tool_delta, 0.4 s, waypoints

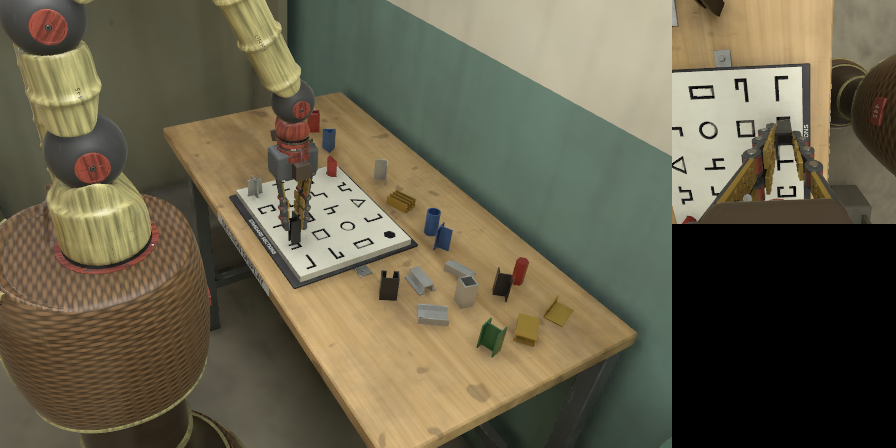R -57 784 1030, 0 100 0, -87 0 -49, 21. Base. Camera 876, 3 61 79, 100 -4 0

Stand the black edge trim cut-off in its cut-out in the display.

R502499505500500500479
